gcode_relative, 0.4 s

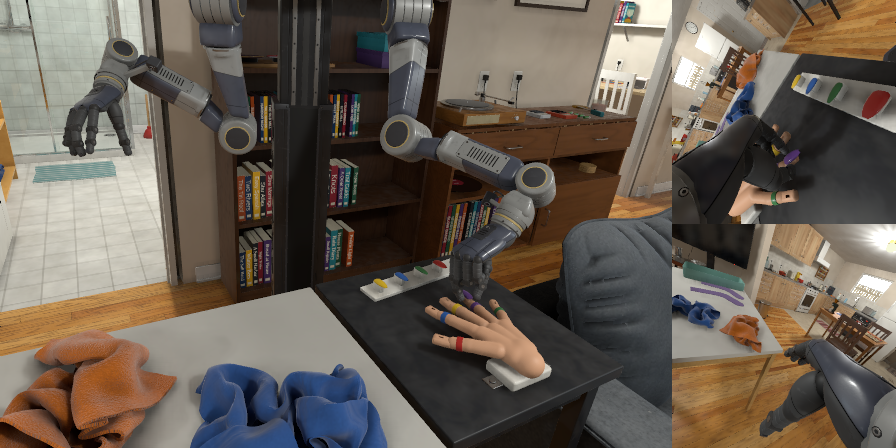R 227 -432 232, 36 15 -92, 87 -42 27, 96, tips 15 -12 123, 21 106 124, 4 106 125, -13 107 122, -28 104 102. L 525 246 41, 25 -2 -97, -8 100 -4, 8, tips 14 -31 124, 15 -63 126, 7 -44 70, -10 -41 63, -21 -39 57. Base. Camera 1216 -168 510, -89 19 -41, 18 98 6

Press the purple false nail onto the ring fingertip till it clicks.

T2 G91 G1 X-0.6 Y0.5 Z4.9 A0.0 B0.0 C0.0 S5.8
T2 M100 (thumb) 0.8 -1.8 0.0
T2 M100 (index) 1.1 2.2 0.0
T2 M100 (middle) 0.1 0.7 1.8
T2 M100 (ring) 0.1 1.1 2.7
